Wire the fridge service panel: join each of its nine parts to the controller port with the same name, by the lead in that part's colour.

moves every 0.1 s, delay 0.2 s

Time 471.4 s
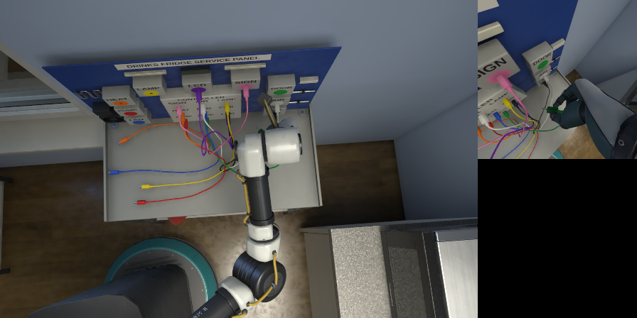C580 R524744313453587511581538544001t514535624i516557625m507545563r490543556l478541551e514731225

R510503518511524492500
R507503516511523492500
R504503514511521493500
R502503511510519494500t502514495i502487495
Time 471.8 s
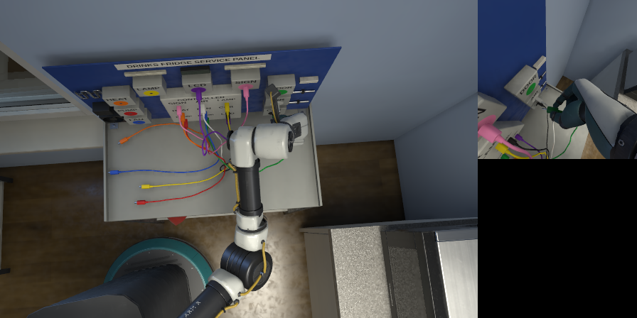C580 R532745322470588536595525518001t515535624i516557625m507545563r490543556l478541551e507736230

R500502508508515495500t502513496i502488496
R499501506506511496500t501508498i501492498
R498500506503506497500t501507498i501493498
R498499507m500500501r500499501l501500501
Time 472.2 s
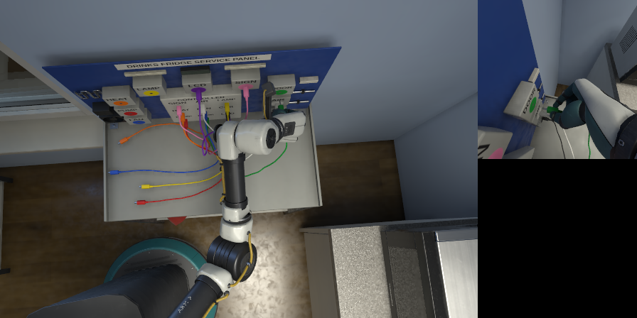C580 R534747328488584553599516496001t515535624i516557625m507545563r490543556l478541551e499742234

R498498505
R499498503
R499498500500501500500
hold
